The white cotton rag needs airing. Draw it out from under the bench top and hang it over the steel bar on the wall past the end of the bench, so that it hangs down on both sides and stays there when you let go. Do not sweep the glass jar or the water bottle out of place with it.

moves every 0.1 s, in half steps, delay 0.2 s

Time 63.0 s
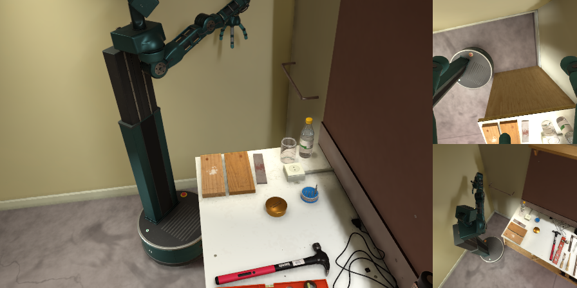C538 R507691738500600500582500443148t500416653i573542653m427542653e472648687

hold
R501500498
R508502494502504501500
R521504484502508501500
R536504473503512503500
R549508460505518504500
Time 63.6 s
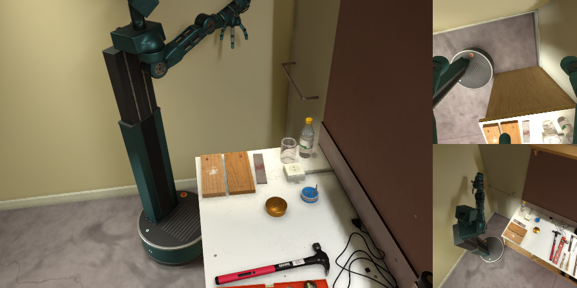C538 R510691736500600501580501440148t500416653i573542653m427542653e474648685

R560510446506522505500
R571512434509526505500e541526448
R578514419510532506500e547536440
R582514402512536507500e550542427
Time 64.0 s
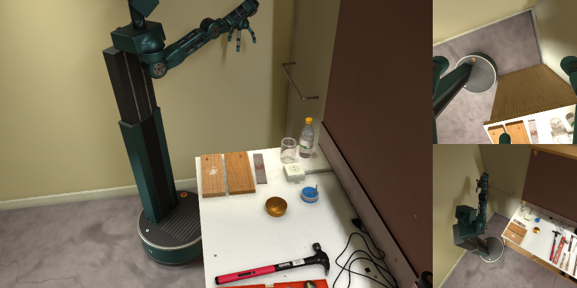C538 R522694726497600506570507428148t500416653i573542653m427542653e481654677

R585516386512538507500e545544415
R585518370513540506500
R579518355516542506500
R571518340516544506500
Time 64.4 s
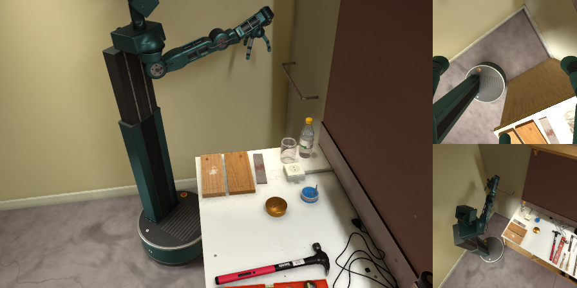C538 R540697702494598517546517413148t500416653i573542653m427542653e491663659

R558518327516546506500
R543516317519546505500
R527518312519546505500
R511516309519544503500
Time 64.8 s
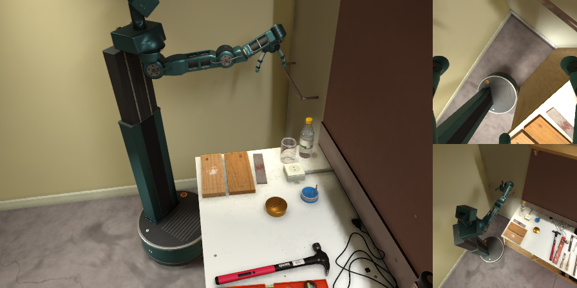C538 R553701666498595531514531406148t500416653i573542653m427542653e496676633

R491516311517542501500
R473516314517542501500
R458516322518540500500
R445514332517536498500
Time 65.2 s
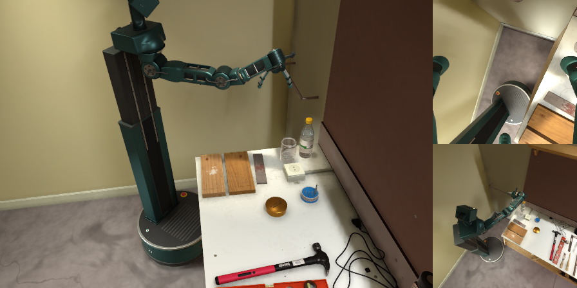C538 R553704625509590543482544412148t500416653i573542653m427542653e489689605

R435512344515534497500
R426510360514532496500
R422510378513530497500
R422510393513528497500
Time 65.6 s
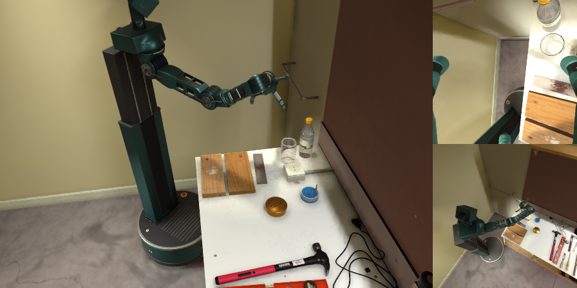C538 R540707590524583550462555426148t500416653i573542653m427542653e474701584

R424508410511524496500
R428508427508520496500
R436506439507518498500
R446504452505514497500
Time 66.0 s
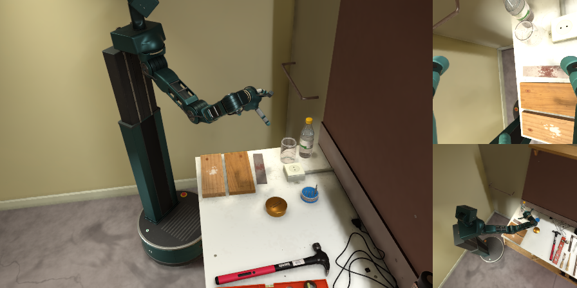C538 R524708570536578551451562439148t500416653i573542653m427542653e459709573

R454504464504510498500
R468502476503506500500
R482502487502504501500
hold
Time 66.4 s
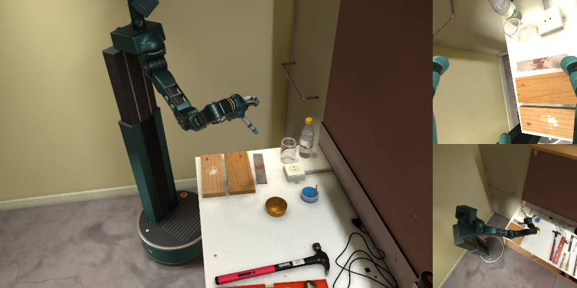C538 R514709561541576551447565446148t500416653i573542653m427542653e451713570

R500500500
R502500501500500500500
R500500500
Rt500502500i499499500m501499500
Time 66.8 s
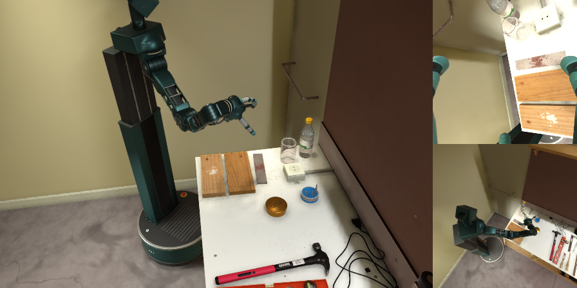C538 R513709561542576550446565446148t500416653i573542653m427542653e450713569

R495500493500502500500t500507500i494497500m506497500
R489500488501504498500t500512500i490494500m510494500
R480500478501506498500t500511500i490494500m510494500
R470500467500510497500t500508500i491495500m509495500
R457502454500514497500t500505500i491495500m509495500
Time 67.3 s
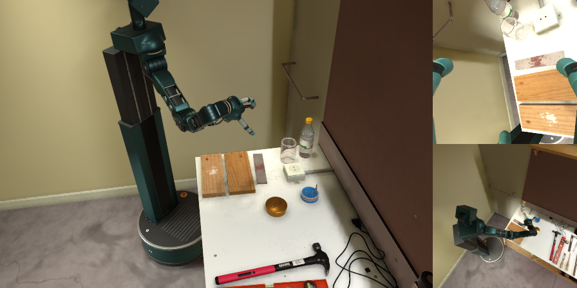C538 R511709559543575550446566448132t500426653i564537653m436537653e448714568

R445502444500516497500t500504500i491495500m509495500
R435502438500518497500t500506500i491495500m509495500
R429502433500520497500t500507500i491495500m509495500
R424502432501522496500t500508500i490494500m510494500
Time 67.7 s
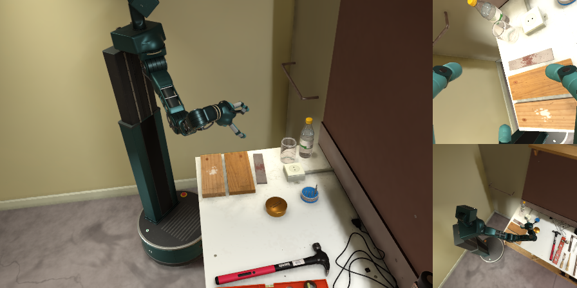C538 R502709548550574545442567454110t500433653i554531653m446531653e439715564

R423502433499524494500t500508500i490494500m510494500
R422502435498524496500t500508500i490494500m510494500
R420502436497524497500t500508500i490494500m510494500
R419500438497524497500t500508500i495497500m505497500
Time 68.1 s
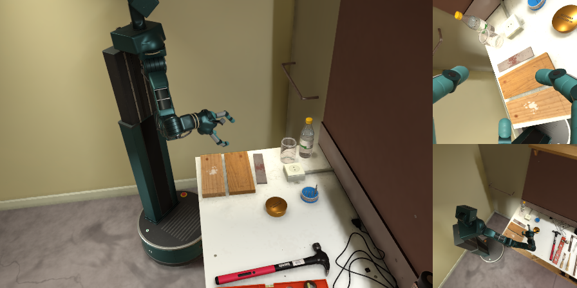C538 R485710533559572535437569464086t500443653i542524653m458524653e426715560

R417500441498524496500t500510500i496498500m504498500
R415500442498526496500t500512500
R417500444497526497500t500504499i491495498m509495498
R416500445497526497500t500501500i499499500m501499500
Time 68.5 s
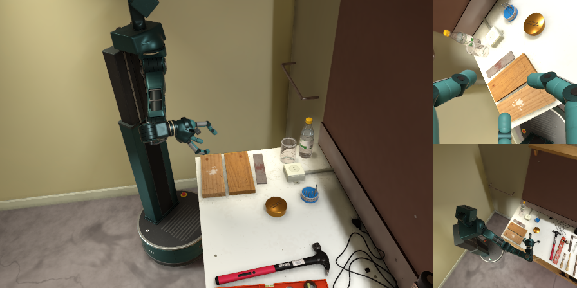C538 R468710519567571523434571475067t500455653i535520653m465520653e413715559

R414500447497526497500t500503500
R419500451495526496500
R427500457495524496500t500503500
R437500466497520497500
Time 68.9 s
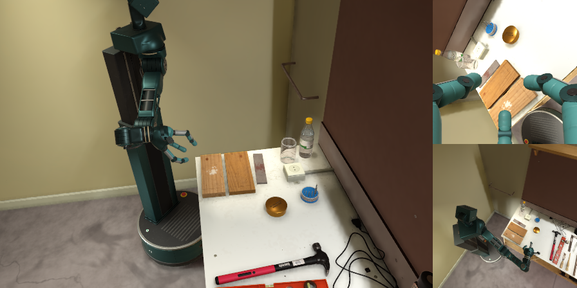C538 R449710507572569508432572487060t500460653i532519653m468519653e401713558

R449500473498518499500
R464500481498512499500
R477500486498508499500
R490500494
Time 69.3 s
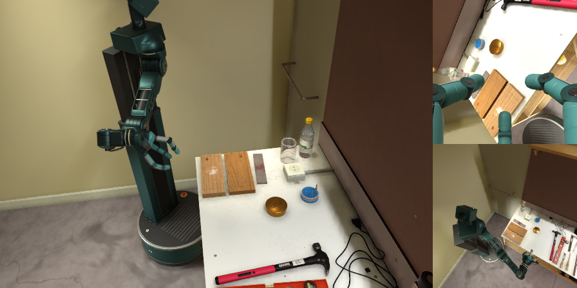C538 R436710499573568496432573496060t500462653i533519653m467519653e394712559

hold
hold
hold
hold
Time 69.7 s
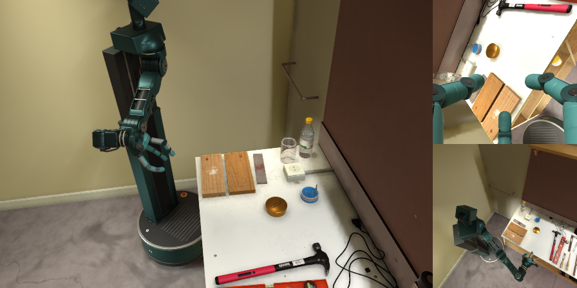C538 R434710498574567494432574497060t500462653i533519653m467519653e393712559

R500504500
R500512500e500512500
R500518500e500520500
R500524500e500526500
R500528500e500530500
R502536501e500538500
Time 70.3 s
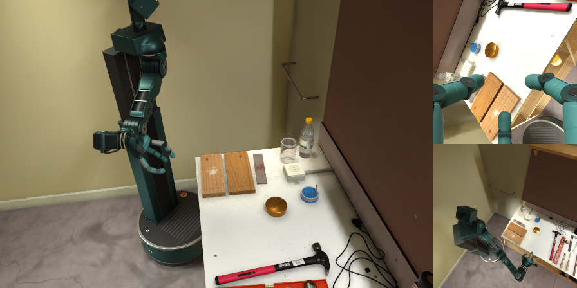C538 R434713498574567494432574497060t500462653i533519653m467519653e393715559

R502542501e500542500
R500548500e502544501
R500550500e502544501
R500546500e502544501
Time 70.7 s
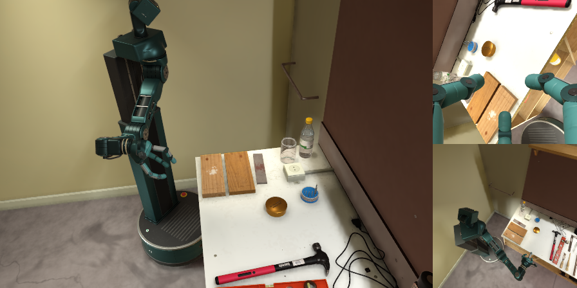C538 R434722498574567494432574497060t500462653i533519653m467519653e393725559

R500542500e500542500
R500540500e500540500
R500540500e500540500
R500540500e500540500
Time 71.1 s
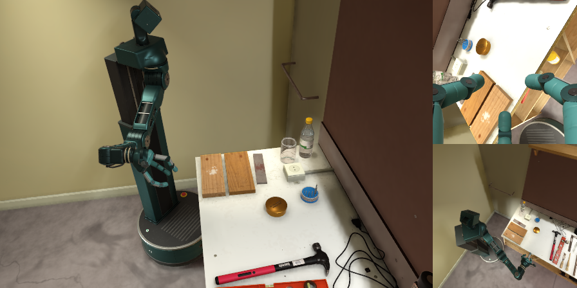C538 R434732498574567494432574497060t500462653i533519653m467519653e393734560

R500538500e500540500
R500538500e500540500
R500538500e500540500
R502542501e500542500
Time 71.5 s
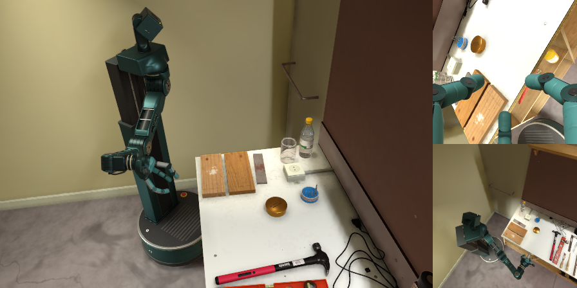C538 R434741498574567494432574497060t500462653i533519653m467519653e393743560

R502540501e500542500
R500542500e500542500
R500540500e500542500
R500544500e500544500
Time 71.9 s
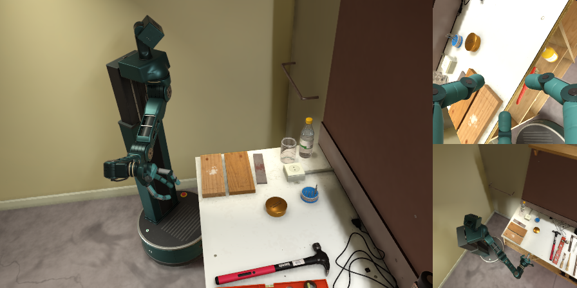C538 R434750498574567494432574497060t500462653i533519653m467519653e393752560

R500542500e500544500
R500544500e500544500
R500546500e500544500
R500544500e500544500
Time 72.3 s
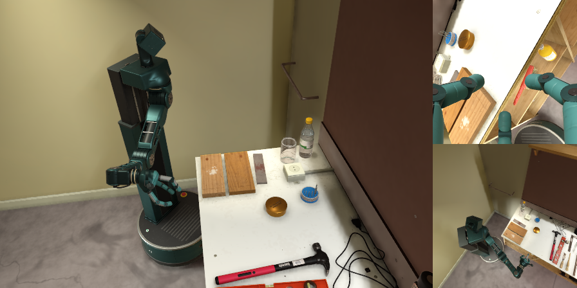C538 R434759498574567494432574497060t500462653i533519653m467519653e393762560

R500544500e500544500
R500540500e500544500
R500542503e500544500
R502540501e500542500
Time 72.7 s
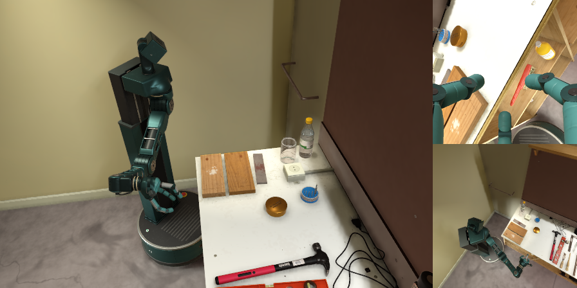C538 R434769498574567494432574497060t500462653i533519653m467519653e393771559

R500544500e500542500
R500544500e500542500
R500540500e500540500
R500538500e500540500
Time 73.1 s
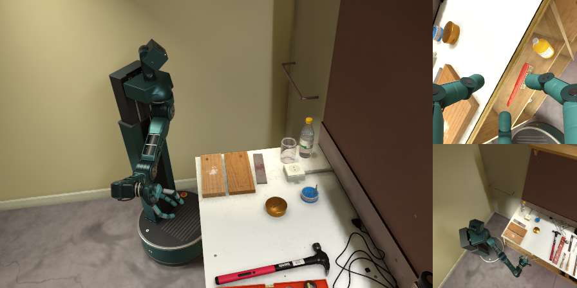C538 R434778498574567494432574497060t500462653i533519653m467519653e393781560

R500540500e500540500
R500540500e500540500
R500542500e500542500
R500542500e500544500
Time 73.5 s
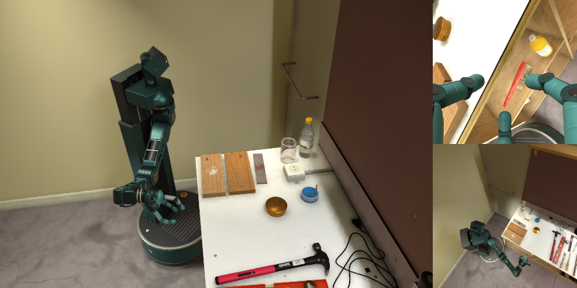C538 R434787498574567494432574497060t500462653i533519653m467519653e393789560

R500544500e500544500
R500542500e500544500
R500544500e500544500
R500544500e500544500
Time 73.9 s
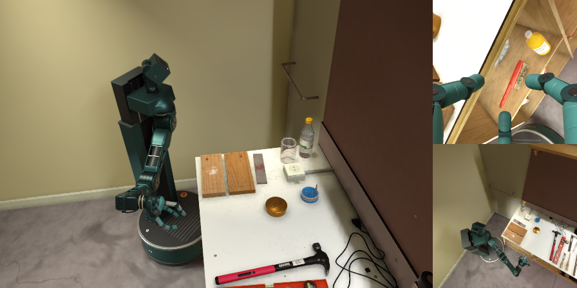C538 R434796498574567494432574497060t500462653i533519653m467519653e393799559

R502540501e500542500
R500534503e500538500
R500528500e500534497
R500524500e500528497
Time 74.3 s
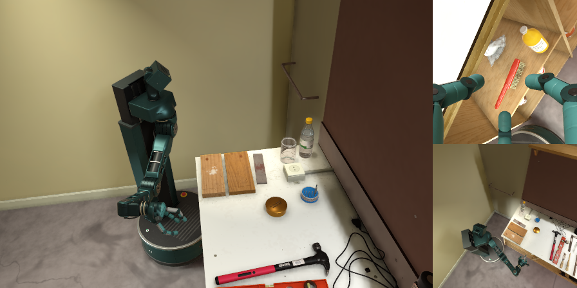C538 R434805498574567494432574497060t500462653i533519653m467519653e393808559

R500516500e500518500
R500508500
hold
hold
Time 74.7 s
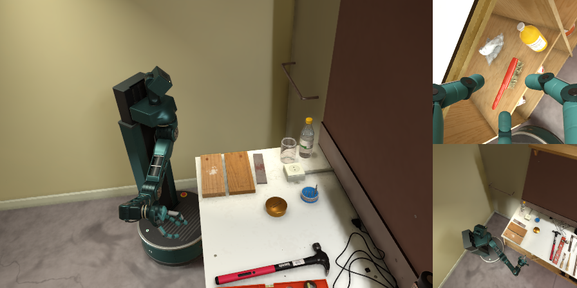C538 R434809498574567494432574497060t500462653i533519653m467519653e393812559

hold
R500504500
R500510500e500510500
R500520500e500522500
R500528500e500532500
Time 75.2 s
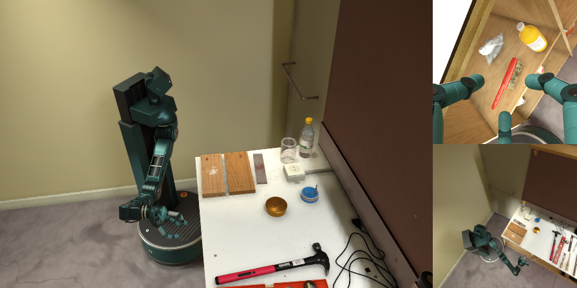C538 R434810498574567494432574497060t500462653i533519653m467519653e393813559

R500536500e500538500
R500546500e502544501
R500556500e502550504
R500554500e500548503
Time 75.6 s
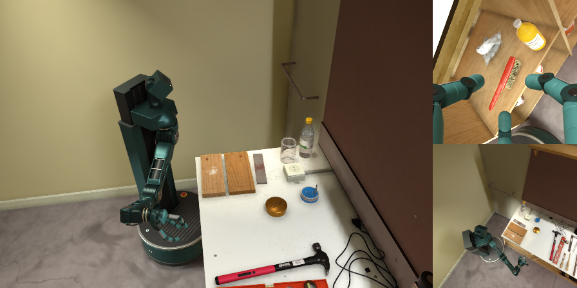C538 R434816498574567494432574497060t500462653i533519653m467519653e393818559

R502546501e502544501
R502538501e500540500
R500538500e500540500
R500540500e500542500
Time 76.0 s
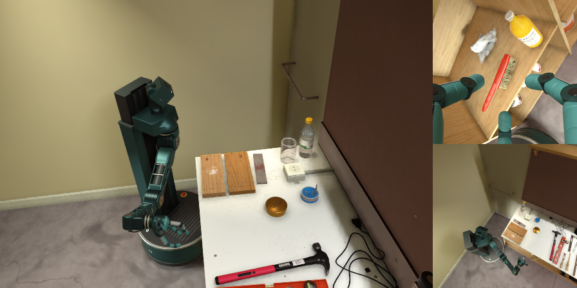C538 R434828498574567494432574497060t500462653i533519653m467519653e393831560

R500542500e500542500
R500540500e500542500
R500542500e500542500
R500542500e500542500
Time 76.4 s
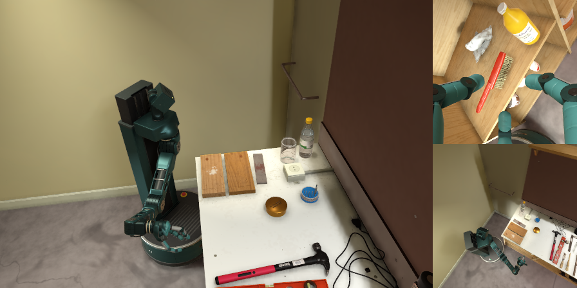C538 R434837498574567494432574497060t500462653i533519653m467519653e393840560

R500542500e500542500
R500540500e500542500
R500542500e500544500
R500546500e500546500
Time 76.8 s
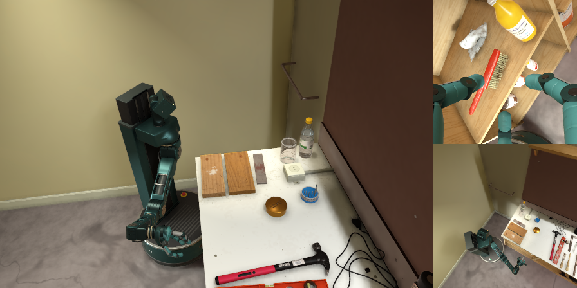C538 R434846498574567494432574497060t500462653i533519653m467519653e393849560

R500546500e500546500
R499544502e500546500
R499540502e500544500
R500532500e500538497
